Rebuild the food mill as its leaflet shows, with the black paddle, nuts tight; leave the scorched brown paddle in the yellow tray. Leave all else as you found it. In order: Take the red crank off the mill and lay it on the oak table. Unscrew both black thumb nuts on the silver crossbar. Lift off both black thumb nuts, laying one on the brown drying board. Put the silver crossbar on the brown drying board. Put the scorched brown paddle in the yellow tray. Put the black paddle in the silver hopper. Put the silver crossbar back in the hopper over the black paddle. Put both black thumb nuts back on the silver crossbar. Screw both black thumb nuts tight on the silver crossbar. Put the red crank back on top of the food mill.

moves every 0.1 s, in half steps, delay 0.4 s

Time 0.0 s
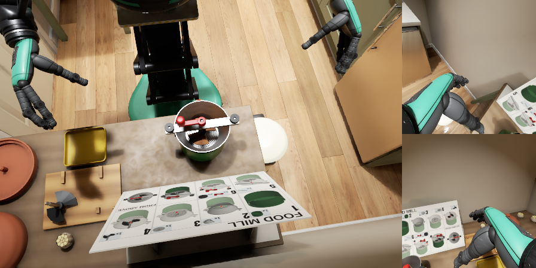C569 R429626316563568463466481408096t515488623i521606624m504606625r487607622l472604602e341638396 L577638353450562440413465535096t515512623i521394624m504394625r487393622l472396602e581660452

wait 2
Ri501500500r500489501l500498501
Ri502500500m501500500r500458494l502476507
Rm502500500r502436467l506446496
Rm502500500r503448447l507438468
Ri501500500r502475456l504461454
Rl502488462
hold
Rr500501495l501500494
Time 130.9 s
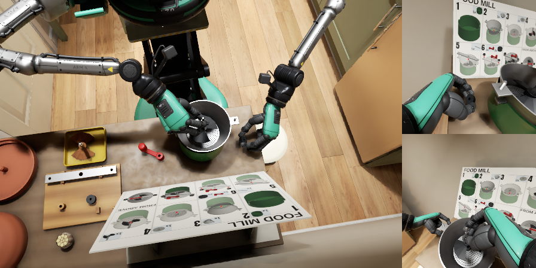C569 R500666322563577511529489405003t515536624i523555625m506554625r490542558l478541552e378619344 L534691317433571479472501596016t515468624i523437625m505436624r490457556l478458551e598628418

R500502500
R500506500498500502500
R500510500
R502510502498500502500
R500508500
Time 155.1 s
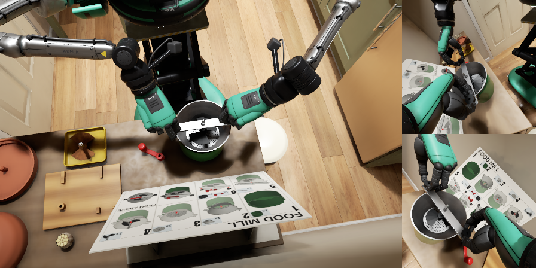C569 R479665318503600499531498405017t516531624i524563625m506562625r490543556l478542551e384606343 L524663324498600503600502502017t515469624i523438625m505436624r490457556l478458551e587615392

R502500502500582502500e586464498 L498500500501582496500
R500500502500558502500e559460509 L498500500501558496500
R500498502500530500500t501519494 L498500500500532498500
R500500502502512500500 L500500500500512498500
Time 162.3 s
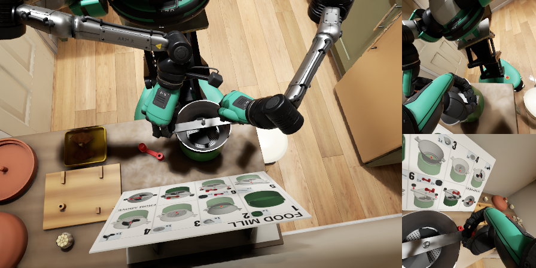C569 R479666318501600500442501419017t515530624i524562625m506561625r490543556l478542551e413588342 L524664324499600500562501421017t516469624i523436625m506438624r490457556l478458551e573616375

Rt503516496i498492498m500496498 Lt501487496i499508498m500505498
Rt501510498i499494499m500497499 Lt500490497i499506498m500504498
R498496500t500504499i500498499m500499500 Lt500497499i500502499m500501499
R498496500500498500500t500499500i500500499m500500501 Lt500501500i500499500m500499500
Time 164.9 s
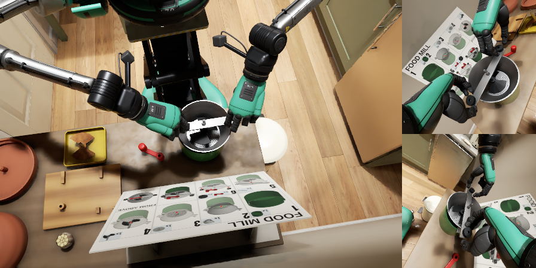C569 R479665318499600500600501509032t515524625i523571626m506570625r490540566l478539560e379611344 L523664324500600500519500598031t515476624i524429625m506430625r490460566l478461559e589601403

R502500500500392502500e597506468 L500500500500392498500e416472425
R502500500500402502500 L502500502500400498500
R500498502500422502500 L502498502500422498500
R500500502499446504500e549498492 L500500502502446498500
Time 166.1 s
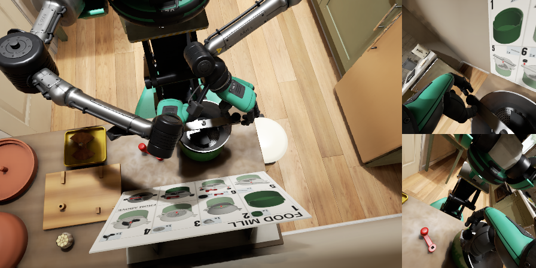C569 R479666318500600500499500600032t515524625i523571626m506570625r490540566l478539560e411616332 L523664324500600500404500526031t515476624i524429625m506430625r490460566l479461559e564591378

Rt500501500i500494500m500495500 Lt501495499i499502500m500502499r500500499
R500500500500502500500i500496500m500495500 Lt501489497i499503499m500504498r500500497l500500498
R500500500500504500500t501505498i500498499m500498499 L500500502500504500500t502482494i499506497m500508496
R500500500500520500500t501513496i500496498m500497498r500500498l501500498 L500500502500520500500i499507498r500500497l501500497e508494510
R500500500500538500500t502518495i499494498m500495497r500500497 L500498500500540500500t501483495i499507498m500509497r500500497l501499497
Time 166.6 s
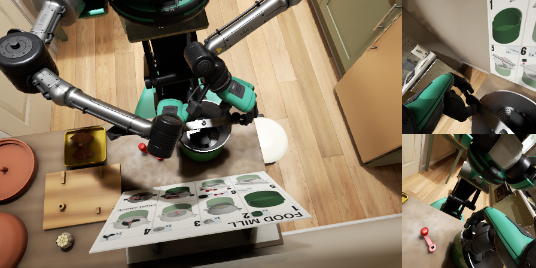C569 R479666318500600500499500600021t515528625i523563626m506565626r490540566l478539560e411616332 L523664324500600500404500527022t515472624i524435626m506435625r490460566l479461559e564592378

R500498502500564500500t502515496l501500497e445498511 L498498500502564500500t500484495
R500498502500586498500t502513497m500493497r500500497 L498498502502586500500r500500497l500499498
R500498500500602498500t502514496i499493497r500500497l501500498e408492527 L498498502500602500500t500487496i499505498m499508497r500500497l500500498e573514567
R500498500500610498500t502516496i498492497m500492497l500500498 L500498502500608502500t500485496i499506499m499509497l500500498
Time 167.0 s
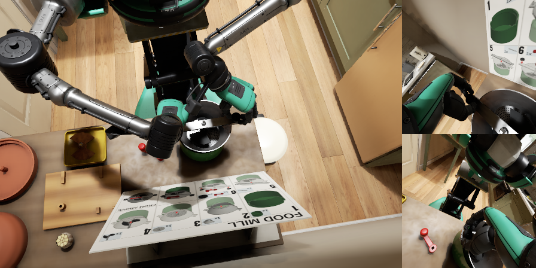C569 R479666318500600500509500600019t515529624i524561625m506565625r490540565l479539559e408616333 L523664324500600500407500536018t516469623i523436624m506436624r490460563l479461557e566591380

R498500500500612498500t502518495i498491497m500491497r500500497l500500498e409480544 L500498502502612502500t500484495i499507498m499510496r500499497l500499498
R498500500498610498500t502519494l500500498 L500500502502610502500l500499498
R498498500498602498500m500490496r500501497l500501498 L500500502500602502500i499508498
R500500500498594498500i498490497l500501498e455466539 L500500500500594502500
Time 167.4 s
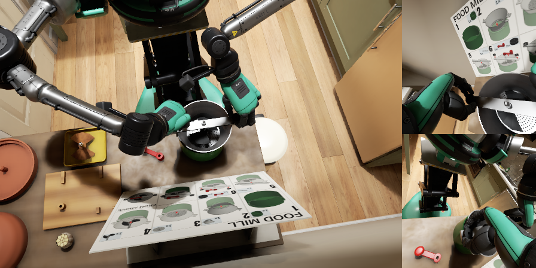C569 R479666318499600500566501575017t515530624i524561625m506564625r490540561l479539556e391615338 L523664323501600500447500585018t516468623i523436624m506435625r490460559l479460554e580594392

R500498498500588498500 L500500498500588502500r500498499l500499499e521530527
R500498500500584498500t503518494m499490496r500501498l500501498 L500500498500584502500
R500498500500582498500 L500498498500580502500
R500498502500582500500 L500500500502580502500
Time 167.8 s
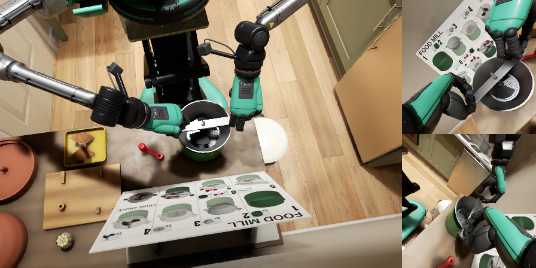C569 R479666318499600500600501500017t514531624i524561625m507565625r490541558l478540553e377609346 L523664324501600500528499596017t516468624i523437625m505436625r490459557l478459551e591604405

R500496500500586500500r499502499 L500500500502586500500
R500496498498590500500 L500500498502592500500e486518452
R500498498498600500500e567452484 L502500498502600500500
R500498500500608500500 L502500500502606500500
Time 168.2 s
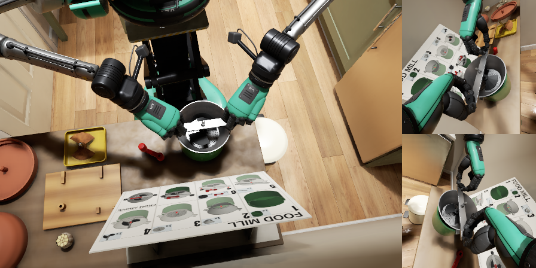C569 R479666318500600501586501450017t515531624i524561625m506565625r490542556l478541551e377599350 L523664324501600500572500569017t516469624i523437625m505436624r490458556l478458551e592609404

R500496498500612500500e605456478 L502500502502612500500
R500496498500612500500 L502500500502614500500
R500496500498608500500e607478486 L500500500502608498500e433504424
R499498504500598500500 L500500502502598498500
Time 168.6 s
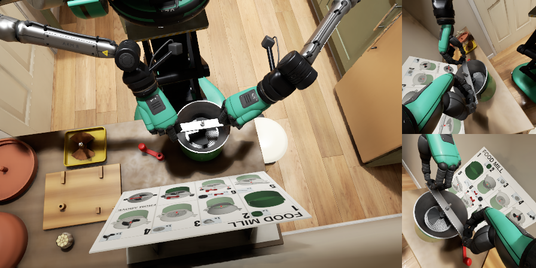C569 R479666318500600501536501407017t515531624i524561625m506564625r490543556l478541551e390591347 L524663323500600500600500509017t516469624i523437625m505436624r490458556l478458551e587613392

R500498502500578500500 L500498502500578498500
R500498502500554500500 L500498500500554498500t499483495r499499500e464498470
R500498502500528500500 L500498500500528498500
R500498502500510500500t500511497i499493497m500493497 L500498502500510498500t498489497i500504499m501507498
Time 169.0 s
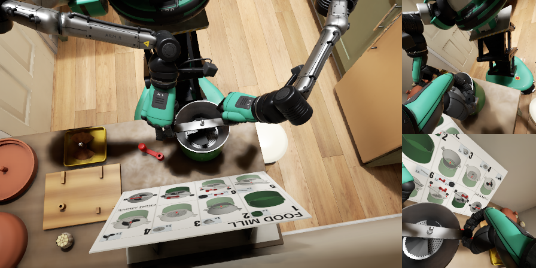C569 R479666318501600500459500409017t516531624i523561625m506564625r489543556l478541551e411586344 L524664324499600500577500436017t516469624i523437625m505436624r490458556l478458551e575615377

hold
hold
hold
hold
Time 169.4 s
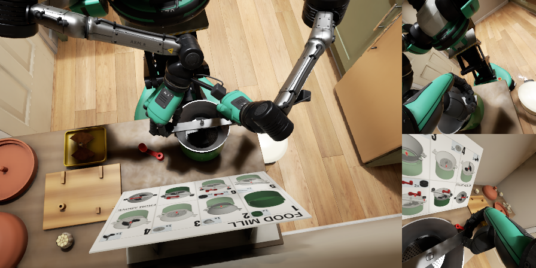C569 R479666318500600500431500427017t515531624i523561625m506564625r489543556l478541551e417587343 L524664323499600500551500414017t515469624i523437625m505436624r490457556l478458551e570615373

Rt500506498i499497499m500497499 Lt500494499i500502500m500504499
Rt501500500i500500501m500499500 Lt501500500i499500500m500501500
R500498500500498500500t500499500i500501500m500501500 Lt500501500i500499500m500499500
R502498500500496500500t500499500i500501500m500502500 L500500500500496500500t500501500i500498500m500498500
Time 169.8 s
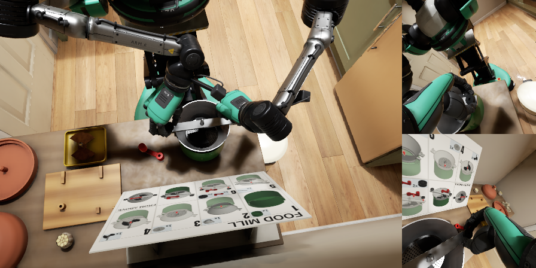C569 R479666318500600500431500427017t515530624i524561625m505564625r489543556l478541551e417587343 L524664324500600500551500414018t514469624i524437625m507435625r489457556l478458551e570615373

R502498500500480500500t500498500i500502499m500502499e489492506 L500500500500480500500t500501500i500497500m500497500
R502498502500462500500t500497500i500503500m500502500 L502500502500462500500t500502500i500497500m500497500
R500500502500436500500t500495500i500506500m500505500r500498504l500500502 L502500502498436500500t500505500i500496500m500496500r500502503l500502503e543498538
R498500502500414500500i500506500m501504500r500499503l500499503 L500500502498414500500i500496500m500498500r500501503l500501503
R498500502500398502500m501502500r500498507l501498506e403512514 L498498502498398500500t501504500r500502507l501502506e563492569
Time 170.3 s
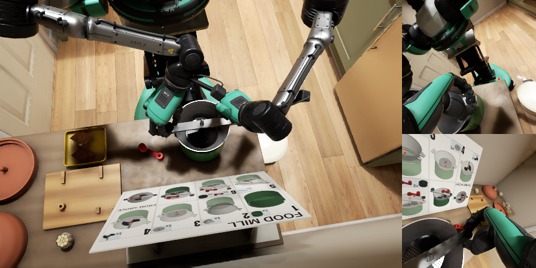C569 R479666318500600500433500426021t515528624i524563625m505567626r489543556l478541551e416586343 L524664324500600500553500415022t514471624i523435625m507433625r489457556l478458551e571615373

R498500502500390502500i500502500r500500504 L498498500498390502500l501500504
R500498502500388500500r500500504l500500503e391536521 L498498500498388502500r500500504l500500503e560488583
R500500502500390498500r500500502l500500502 L498496500498390502500r500500502l500500502
R498500500500396498500r500500502e419542523 L498496502498396502500r500500502e534478571
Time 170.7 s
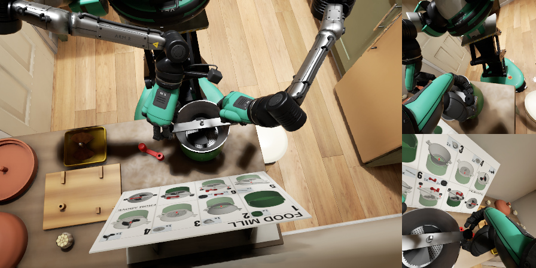C569 R479666318500600500478501402031t515524624i524569625m506571625r490542559l478541553e401587345 L524664324501600500588499452030t514476624i523431625m507430625r490458559l478459553e581614383

R498500500500404498500l501499502 L498498502498404502500
R498498498498412498500r500500502l501500501 L498498500498412502500l501500501
R498500498500418498500r500499501l501500501 L500498500498418500500r500501501e505470532
R498502498500420500500 L500498500498420500500
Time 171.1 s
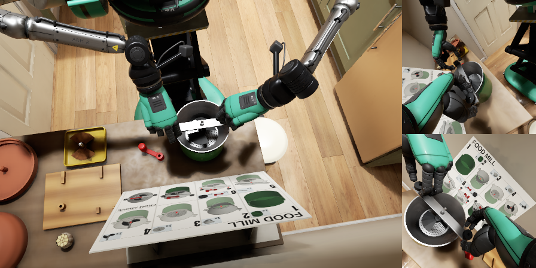C569 R479666318499600501554501416032t515523624i524570625m506571625r490541564l478540558e382595349 L524664323501600501596499529032t515477624i523430625m507430625r490459564l478460558e591611399

R500500498500418500500r500499501 L500498500498418500500l500501501
R500500500502414500500 L500500502498414500500e482460490
R500500500502410500500 L500498500498410498500
R500500500502402500500e549530462 L500498498500402498500
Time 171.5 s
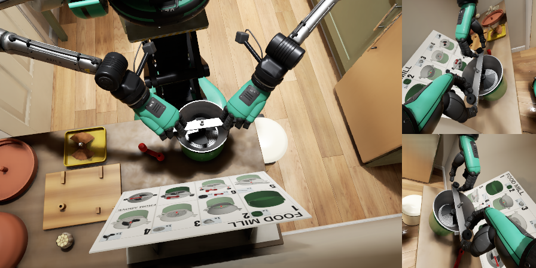C569 R479666318499600500593501464032t515523624i524570625m506571625r490541565l479539559e376603349 L523664324500600500561499580032t515477624i523430625m507430625r490460566l479460559e592606406

R500500500500392500500 L498498498500392498500
R502500500500388500500e585518455 L498498498498388498500e423452420
R502500500502388502500 L498500500498388498500
R502498500502392502500e597506468 L502500500498392498500e416472426
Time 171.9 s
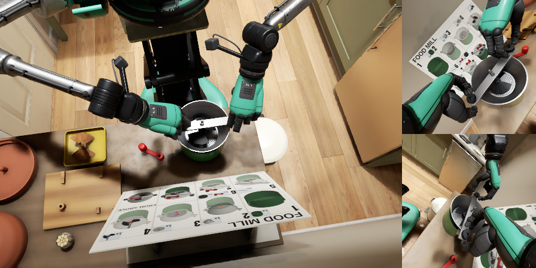C569 R479666318499600500597501526032t515523624i524570625m506571625r490540566l479539559e382612342 L523664324500600500502500600032t515477624i523430625m507430625r490460566l478461560e587597401

R500500502500402502500 L502500500500400498500
R500500502500422502500 L502498502503422497500
R500500500499446504500e551498493 L499500504502446498500
R500500500499470504500 L500500502500470498500
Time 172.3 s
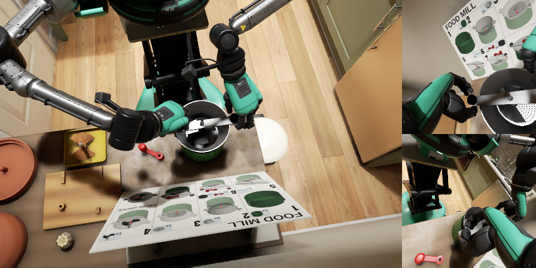C569 R479665318500600500549500587032t515523624i524570625m506571625r490540566l479539559e400615334 L523664323499600499430500572032t515477624i523430625m507430625r490460566l478461560e571590386

hold
hold
hold
Rt500506500i500496500m500494500 Lt500494500i500505500m500505500
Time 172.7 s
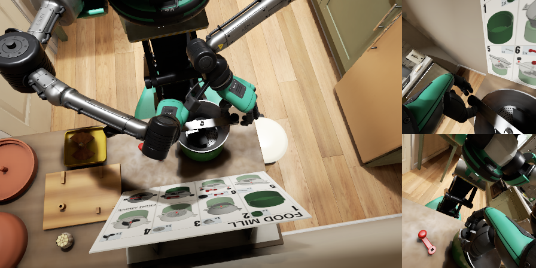C569 R479666318500600500501500600032t515523624i524570625m506571625r490540566l479539559e411615332 L523664324500600500404500529032t515477624i523430625m507430625r490460566l478461560e563590379

R500500500498502500500t500511500i500490500m500489500 Lt500489500i500510500
Rt500505499i500499500m500498499r500500499 L500500502502502500500t500495500m500505500
R500500500500502500500t500499500i500500501m500499500r501500500 Lt500501500i500505500m500506500
R500500500t501501500i500499500m500499500 L502500500i501500500
R500500500500504500500t501509498i499494499m500494499r500500499l500500499 L502500500500504500500t501490498i500503499m499502499l501500499
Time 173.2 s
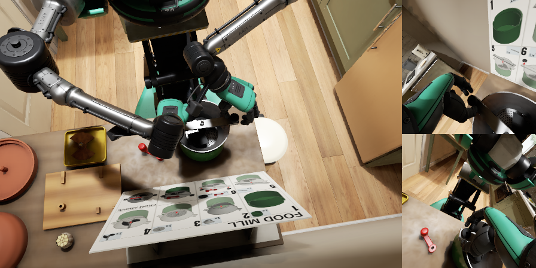C569 R479666318499600500499500600027t515526624i524568625m506568625r490540566l479539559e411615332 L523664324500600500404500527028t515475625i523432625m507432625r490460566l478461560e563590378

R500498500500520500500t502517495i499491497m499491497r500500497l500500497 L500500500500520500500t501483496i499506498m499503498r500500497l501500497e510492512
R500498502500540500500t502520493i498489496m499491496 L498498502500538500500t501487497i499504499m500501498
R500498502500564498500r500500497e445494511 L498498500500564500500t501488497i499506498m500502499r500500497
R500498502498586498500m500492497r500500497l501501498 L498498500502586502500t501487497i499508498m500503499r500500497l501499497
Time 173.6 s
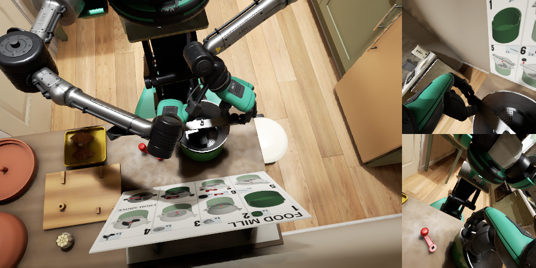C569 R479666318499600500500500600021t515528624i524565626m506564625r491540566l479539559e411615332 L523664324500600501404500528022t515475625i524438625m507439626r490460566l478461560e563590378

R500498502500602498500l501501498 L500498502502602502500t501485496i499510497m500504498e576518566
R500498502500610498500r500500497l501501498 L500498502500610502500t502483495i498510497m500505498r500500497
R500498500500612498500t504519494r500500497l500500498e411482542 L499498504500612500500t502482494i498512496m500506497r500499497l500500498
R500498500498610498500 L499500504500610500500t502481494l500500498
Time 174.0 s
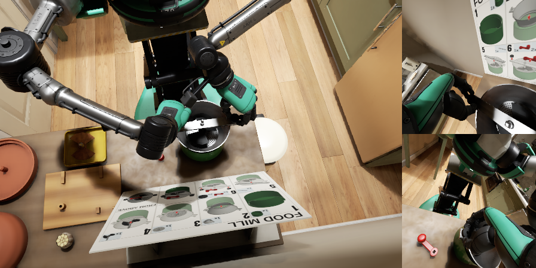C569 R479666318499600500534500594016t514531624i523563625m506561624r491540562l479539556e400614334 L523664323500600501419500559018t515471624i524437625m506438624r490460563l479461557e571590385

R500498502498602498500i499491498r499501497l500500498e439468544 L500500502500602502500m499507497r500499497l500500498e548542560
R502498502499594496500 L500498502502594502500l500499498
R502498502501588496500e477456532 L500498502500588502500
R502498500500584498500r500501499l500501499 L500500500500584502500t503481494m500506498r500499499
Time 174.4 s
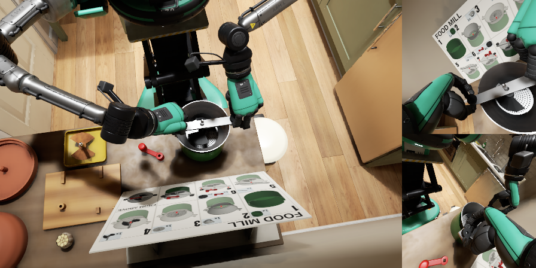C569 R479666318498600500591501542016t514531624i523563625m506560624r491540559l479540554e382611342 L523664324501600501484499599017t515470624i524437626m506439624r490460560l479460554e587598400

R504498501498580500500 L500500500500582500500
R504498501498580500500 L500500500500582500500
R504496501500586500500r500502499l500501499e535450501 L500500500502586500500r500499499l500499499
R504496501500592500500 L500500500502590500500
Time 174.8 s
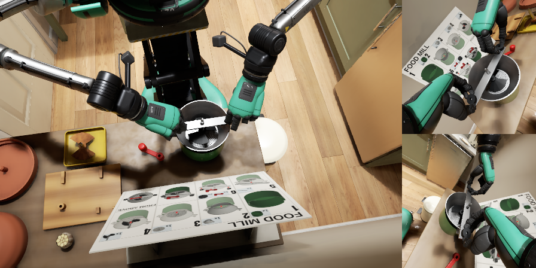C569 R478666318500600501597501476016t514530624i524563625m506560624r490541557l479540552e376603349 L523664324500600500549500587016t514470624i524438625m505439624r490459557l478459551e592605406

R502498498498600502500 L500500500502600500500e474516441
R502496498498606502500t506520493e594452480 L502500502502608500500
R502496498498612502500 L502500502502612500500
R502496498498612502500e616464482 L502500502502612500500
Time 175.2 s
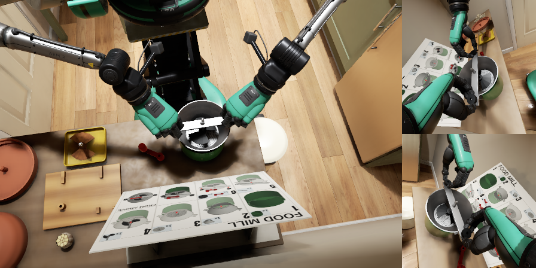C569 R479666318500600502566501425016t513530624i524562625m506560624r490542556l478542551e382594350 L523664324501600500590499544016t515470624i524438625m506440624r490458556l478458551e591611399

R502496498500608502500 L502500500502608500500
R502496500500598502500e596490490 L500498500500598498500e436500435
R500496500500578502500 L500498502500578498500
R500496500500556502500 L502498502500554498500
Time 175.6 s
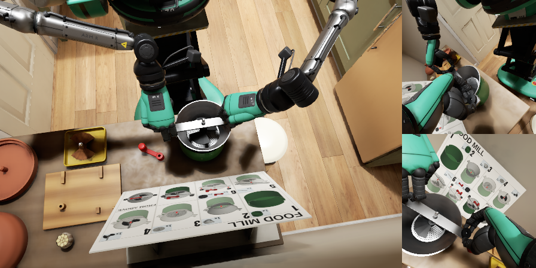C569 R479666318501600501496501400016t514531624i524563625m506560625r490543556l478542551e402585346 L524664324500600499595500469016t515470624i524438625m506440624r490458556l478458550e581614384

R500496500500530502500 L502498502500528498500
L500498502500510498500
hold
hold
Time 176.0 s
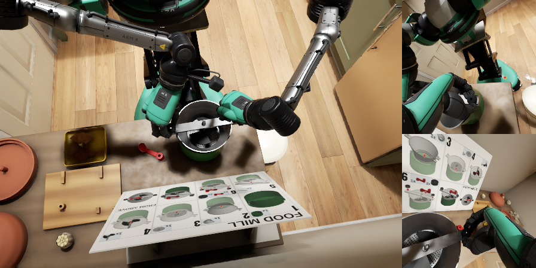C569 R479666318501600500438501422016t515531624i524563625m506560625r490543556l478542551e416585344 L524664324499600499557500418016t515470624i524438625m506440624r490458556l478458550e571615373

Rt502510498i499495499m500497499 L502498502t501490497i499506498m500502499
R500498498t500501500i500500501m500499500 Lt500499500i500501500m500501500
Rt500499500i500501500m500501500 Lt500501500i500499500m500499500
R500498498500496500500t500499500i500502500m500502500 L503498503500494500500t500501500i500498500m500498500
